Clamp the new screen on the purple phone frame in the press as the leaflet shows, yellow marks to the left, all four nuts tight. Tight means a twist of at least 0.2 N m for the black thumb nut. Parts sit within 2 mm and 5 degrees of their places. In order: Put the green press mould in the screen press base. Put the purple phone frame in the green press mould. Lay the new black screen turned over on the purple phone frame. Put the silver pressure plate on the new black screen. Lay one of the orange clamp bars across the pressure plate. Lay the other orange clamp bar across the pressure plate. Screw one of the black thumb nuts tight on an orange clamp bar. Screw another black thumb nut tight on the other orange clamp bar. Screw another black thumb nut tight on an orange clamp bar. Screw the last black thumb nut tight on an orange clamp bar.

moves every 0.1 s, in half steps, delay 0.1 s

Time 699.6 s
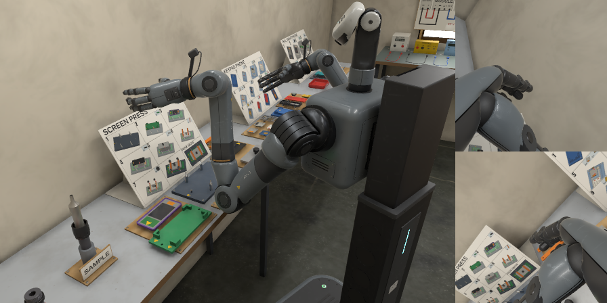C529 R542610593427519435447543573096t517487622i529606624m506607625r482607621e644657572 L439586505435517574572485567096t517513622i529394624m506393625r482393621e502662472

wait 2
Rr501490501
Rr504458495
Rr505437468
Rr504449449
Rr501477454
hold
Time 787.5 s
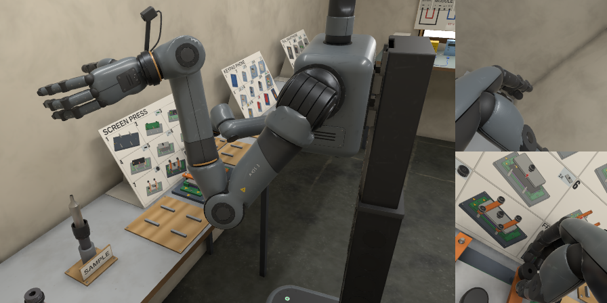C529 R471670546501600500414501551026t517525624i525568624m506567625r486543556e576632561 L427551411406517531529485595096t517513622i529394623m506393625r482393621e498627415

R501498498497386501500m500501500r500497506
R500498500497390501500r500498506
R500496500497396501500r500500505
R499496502497402501500r500500504
R499498504498406499500
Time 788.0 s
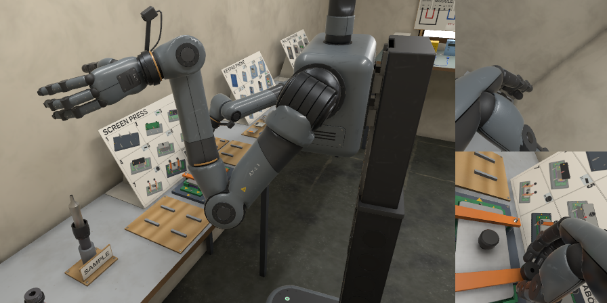C529 R472670546501600501412501452027t516525624i525568624m506569625r487540564e577610585 L427551411406517531528485595096t517513622i529394623m506393625r482393621e498627415

R499498502498406499500i500501500r500500502e434464509
R498496499496400499500
R499496497496392499500
R499494497498388499500
R499496497498386499500
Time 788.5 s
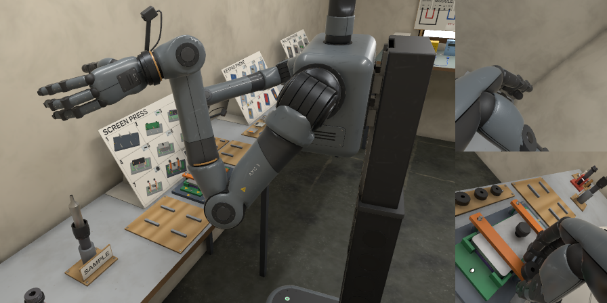C529 R472670546500600501488501401027t516525624i526569624m506569625r487540566e558601587 L427551411406517531528485595096t517513622i529394623m506393625r482393621e498627415

R499498497499386497500
R497498497501386498500
R497496497501388498500
R499496497501392498500
R501498498501426498500e460484467
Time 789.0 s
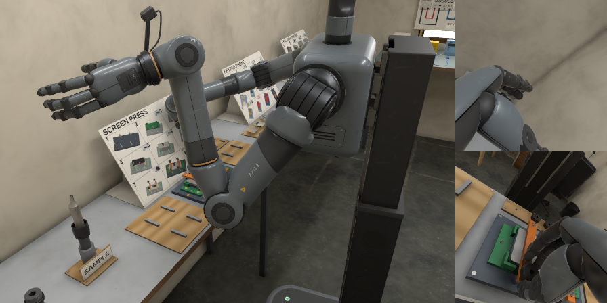C529 R472670546500600499586500449027t516525624i526569624m506569625r487540566e531598570 L427551411406517531528485595096t517513622i529394623m506393625r482393621e498627415

R500498500500468500500
hold
R500500500
Rt500503500i500499500m500498500
Rt500506500i500496500m500495500
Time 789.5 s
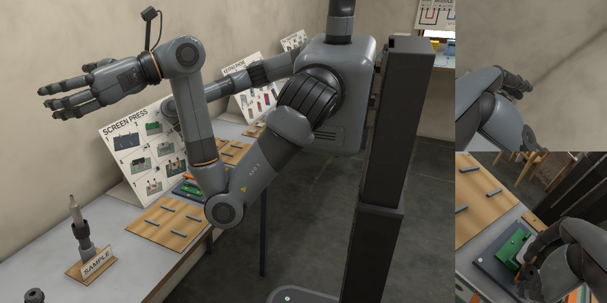C529 R472670546500600499592500462027t516525624i526569624m506569625r487540566e529596569 L427551411406517531528485595096t517513622i529394623m506393625r482393621e498627415

R498500499502504501500m500495500
R500500500500518500500t501500500i500496500m500495500
R502500501500538500500t500504499i500499500m500498499
R502500501500566500500t501515496i500495499m500494497r500500499
R500500500500594500500t502524492i499491497m500490495r500500497
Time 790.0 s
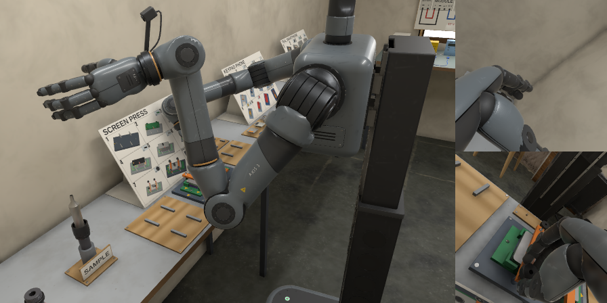C529 R471670546500600500582500443020t516528624i525565625m506564625r487540566e530597570 L427551411406517531528485595096t517513622i529394623m506393625r482393621e498627415

R502500501500608500500t503524492i499490497m500490496e575512558
R503500499499612502500t503522493r500500497
R503500499499612502500t504521493r500500497
R503500499499612502500t504520493i499491497
R501500498499606502500t504518494i499492497r500500497
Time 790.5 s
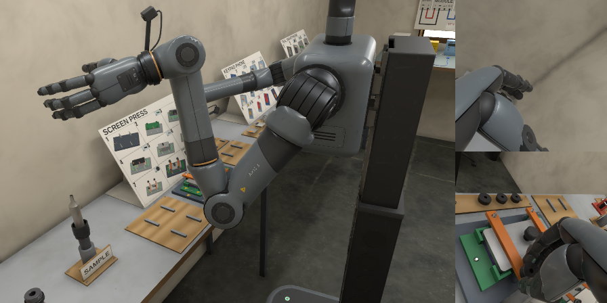C529 R472670546501600501494501400017t516531623i525564624m506564624r487540562e551601583 L427551411406517531528485595096t517513622i529394623m506393625r482393621e498627415

R502500501499602502500i499492498m500491497
R503500499499598502500t503517495r500501497e580520508
R501500498499594502500e573542489
R501500498499594502500
R501500498501598503500t502516495m500492497r500501499
